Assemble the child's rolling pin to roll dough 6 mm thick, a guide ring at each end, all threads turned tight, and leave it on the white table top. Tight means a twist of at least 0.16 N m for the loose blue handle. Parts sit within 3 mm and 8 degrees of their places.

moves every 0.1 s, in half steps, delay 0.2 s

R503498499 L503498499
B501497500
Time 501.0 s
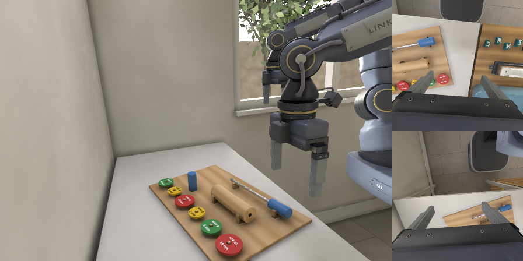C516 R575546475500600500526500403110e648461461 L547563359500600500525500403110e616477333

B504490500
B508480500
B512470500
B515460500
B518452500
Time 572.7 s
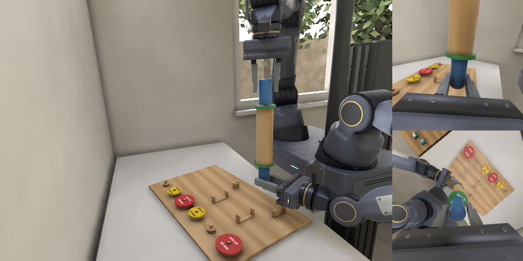C516 R547524408500600500402500522041e586463476 L544589411432500573573500568031e639550329

R503498504500378500500
R503498504500376500500
R501498503500376500500
R501500503501376498500
R501500503501378498500
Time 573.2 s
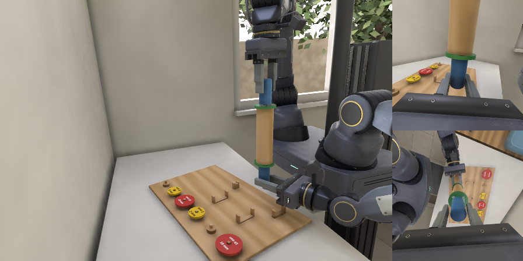C516 R547524408500600500429500429041e579463480 L544588411432500573573500568031e639550329

R501498503500378500500
R503498504500378500500
R503498504500374500500
R501498503501376498500
R501498503501378498500
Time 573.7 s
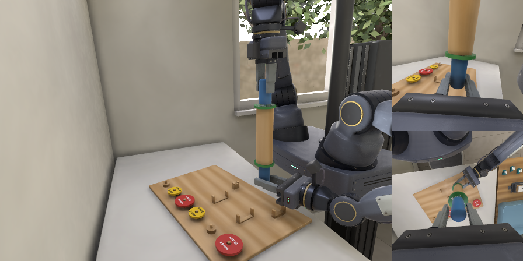C516 R547524408499600500532501405041e572464483 L544588411432500573573500568031e639550329

R503500504500376500500
R503500504500376500500
R504498502500376500500
R502498501501376498500
R501500503501376498500
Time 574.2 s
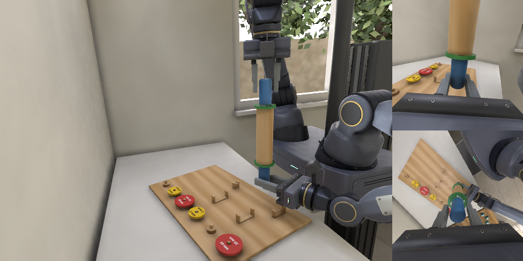C516 R547524408499600500599501488041e565465485 L544588411432500573573500568031e639550329

R501500503500376500500
R503500504500378500500
R503498504500378500500
R501498503500376500500
R501498503500376500500
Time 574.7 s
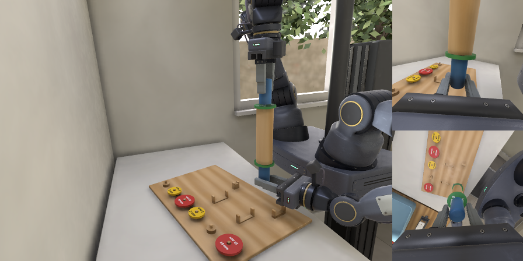C516 R547524408500600501554500584041e558468486 L544588411432500573573500568031e639550329

R501500503501374498500
R503500504501376498500
R501498503498376499500
R503498504500376500500
R503500504500384500485
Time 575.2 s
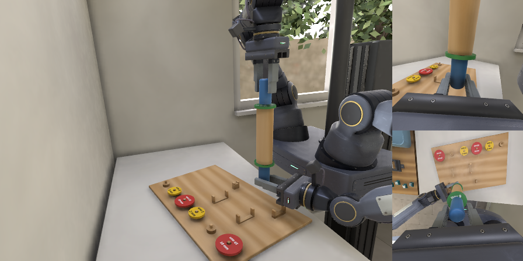C516 R547524408500600501447499585041e551471486 L544588411432500573573500568031e639550329

R502500501500424500500
R501498503500470500500
hold
R503498504
hold
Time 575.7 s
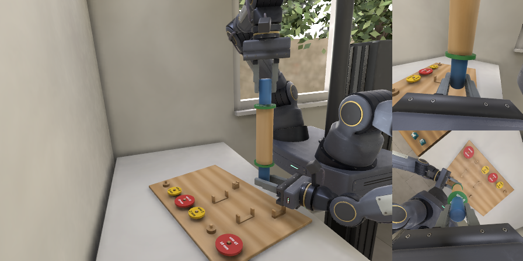C516 R547524408500600500403499522031e546474486 L544588411432500573573500568031e639550329

hold
hold
R503498504500550500500
R503498504500600500500
R503498504500624500500
R501498503500626500500
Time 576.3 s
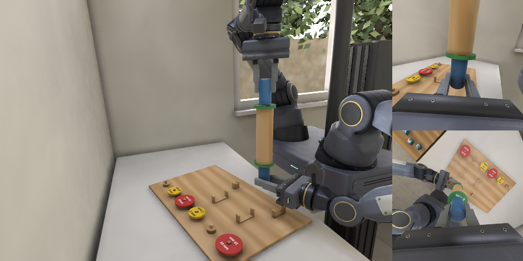C516 R547524408500600500410500544031e547474486 L544588411432500573573500568031e639550329

R501498503500626500500
R501498503499624502500
R503498504499624502500
R503498504499624502500
R501498503499624502500
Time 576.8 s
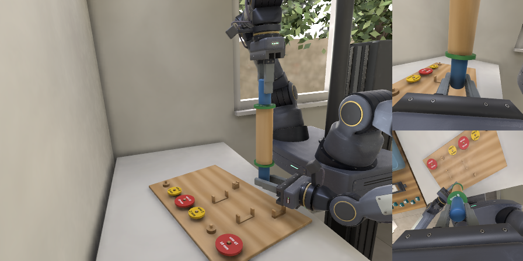C516 R547524408500600500501500600031e554469486 L544588411432500573573500568031e639550329

R501498503500622500500
R501498503500626500500
R503498504501624503500
R503498504501622503500
R501498503500626500500
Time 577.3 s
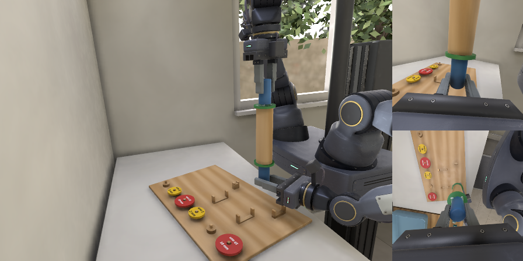C516 R547524408500600500590500543031e561466485 L544588411432500573573500568031e639550329

R501498503500626500500
R501498503502626501500
R503498504501624503500
R503498504499626502500
R502498505499626502500
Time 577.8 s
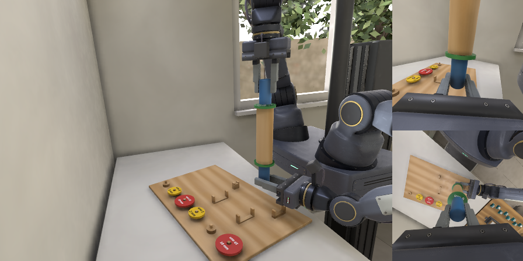C516 R547524408500600500578500437031e568464484 L544588411432500573573500568031e639550329

R501498503500624500500
R501498503500626500500e533498484
R503498504500626500500
R503498504502626501500
R503498504502622501500
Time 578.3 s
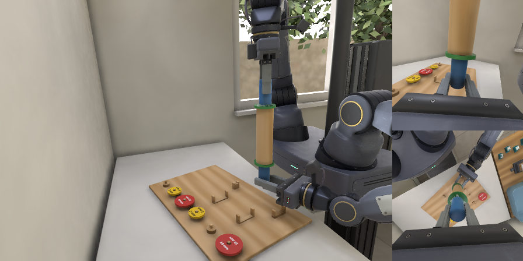C516 R547524408500600500476500403031e575463481 L544588411432500573573500568031e639550329

R503498504500624500500
R503498504500624500500
R503498504500626500500
R503498504500614500510
R503498504500576500500
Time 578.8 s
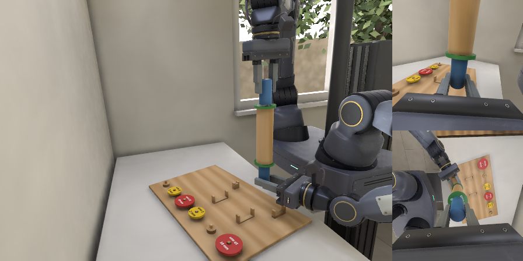C516 R547524408500600500402500479031e583463478 L544588411432500573573500568031e639550329

R501498503500530500500
hold
R501498503500492500500
R503498504500450500500
R503498504500404500500
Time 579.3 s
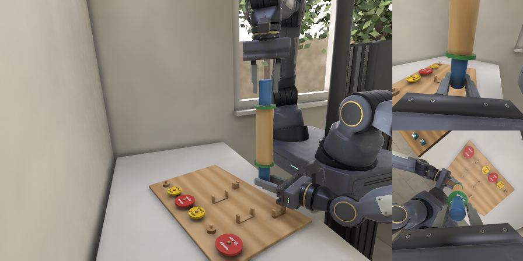C516 R547524408500600500403500523041e586464476 L544589411432500573573500568031e639550329

R501500503500382500500
R501500503500378500500
R501498503500374500500
R501498503500374500500
R503498504500378500500
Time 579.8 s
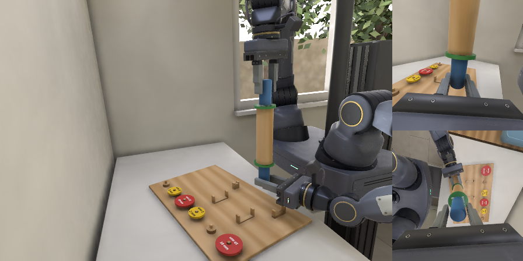C516 R547524408500600500422500438041e581463479 L544588411432500573573500568031e639550329

R503500504501374498500
R503500504501376498500
R501498503500374500500
R501498503500376500500
R501498503500374500500
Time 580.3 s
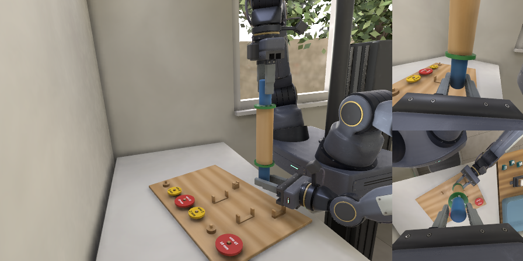C516 R547524408500600500521500402041e573464482 L544588411432500573573500568031e639550329

R502500501500378500500
R503498504500376500500
R503498504501374498500
R501498503501376498500
R501500503500376500500
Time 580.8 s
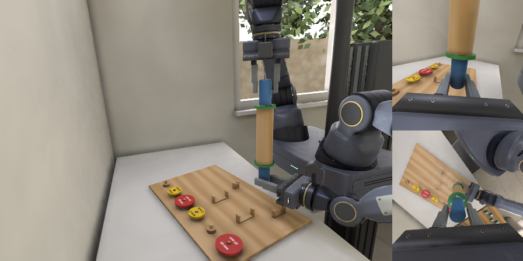C516 R547524408500600500597500478041e566465484 L544588411432500573573500568031e639550329

R503500504500376500500
R503500504500378500500
R502498501500376500500
R501498503500376500500
R501498503500376500500
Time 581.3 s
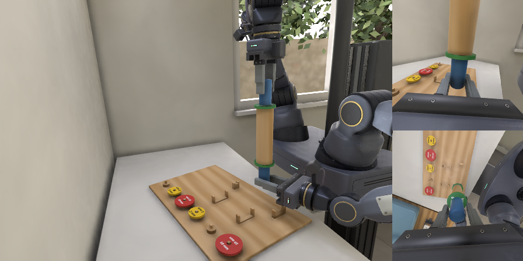C516 R547524408500600500563500578041e559467486 L544588411432500573573500568031e639550329

R503500504500374500500
R503500504501374498500
R501500503501376498500
R501498503500374500500
R503498504500374500500
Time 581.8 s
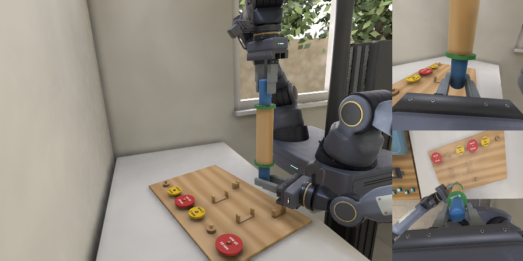C516 R547524408500600501457499590041e552470486 L544588411432500573573500568031e639550329

R503498504500386500482
R502498501500428500500
R501500503500472500500
hold
hold
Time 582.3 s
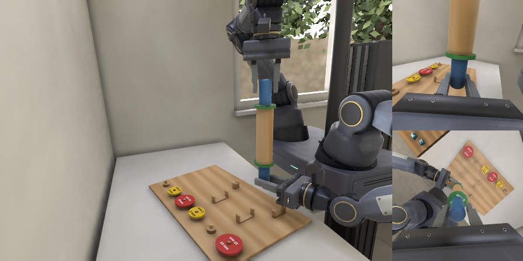C516 R547524408499600501403499523033e546474486 L544588411432500573573500568031e639550329

hold
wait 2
R503498504500550500500
R503498504500600500500
R504498502500622500500
R502500501500622500500
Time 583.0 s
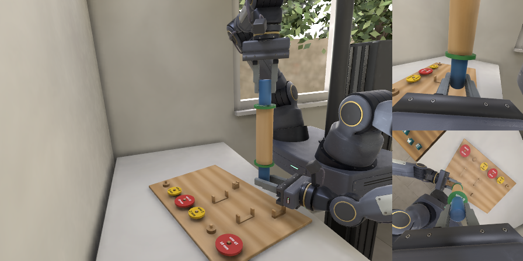C516 R547524408500600500410500544031e547474486 L544588411432500573573500568031e639550329

R501500503499622502500
R501498503499626502500
R503498504499622502500
R501498503499622502500
R501500503499624502500
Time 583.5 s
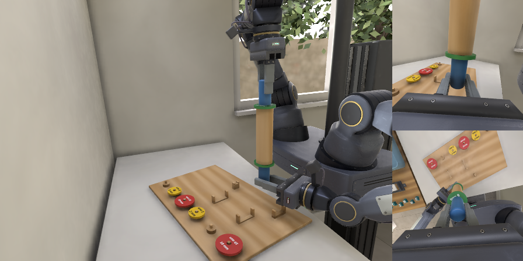C516 R547524408500600501499499600031e554470486 L544588411432500573573500568031e639550329

R501500503499622502500
R501498503499622502500
R501498503501624503500
R501498503501622503500
R500500504501624503500
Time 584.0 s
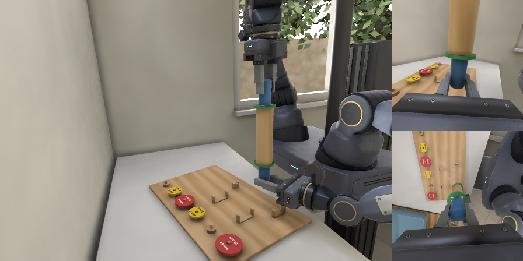C516 R547524408500600500589500545031e561467485 L544588411432500573573500568031e639550329

R502500505499622502500
R502500505500626500500
R503498504502626501500
R503498504502622501500
R503500504502620501500
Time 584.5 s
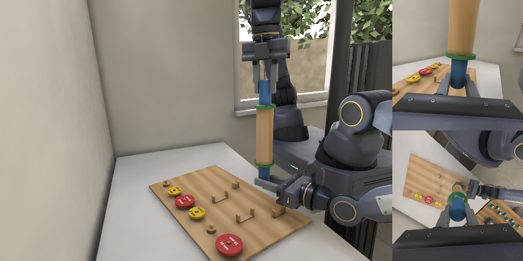C516 R547524408500600500579500439031e568464484 L544589412432500573573500568031e639550329

R503500504500622500500
R503500504500626500500
R503498504500624500500e533496484
R503498504500622500500
R503498504500622500500
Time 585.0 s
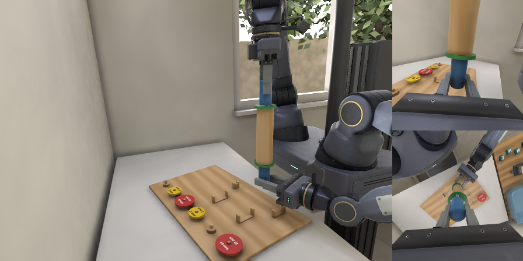C516 R547525408500600500481500402031e574463482 L544588411432500573573500568031e639550329

R501500503500612500500
R501500503500600500500 L501498503
R503498504500584500500
R503498504500570500500
R503498504500560500500
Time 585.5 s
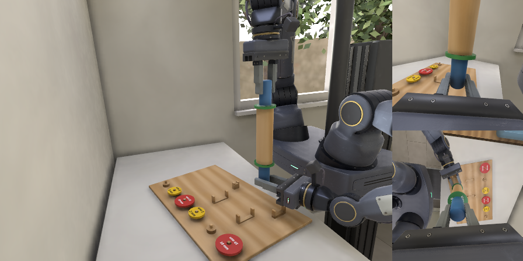C516 R547525408500600500407500462031e582463479 L544589411432500573573500568031e639550329

R501498503500550500500
R501498503500542500500
R501498503500536500500
R504498502500532500500
R503498504500528500500
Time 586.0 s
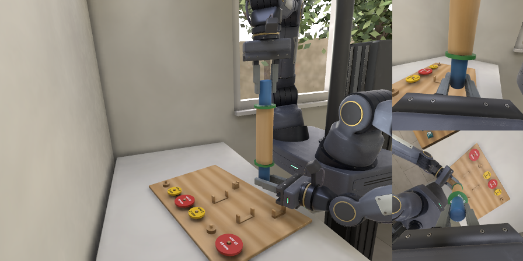C516 R547525408500600500400500509031e585463477 L544588412432500573573500568031e639550329

R501498503500518500500
hold
hold
R503498504
L502498501499498502540
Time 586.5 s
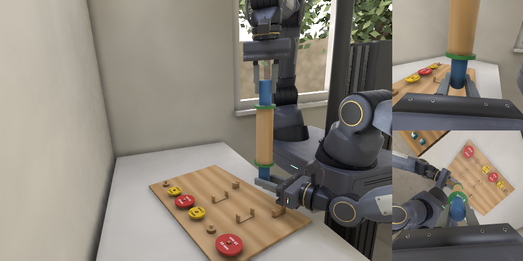C516 R547525408500600501403500524031e586463476 L544588412432500574574500568031e639550329

L502498501499498502540
L501498503500498500540
L501498503500498500540
L502498501500498500531
L502498501
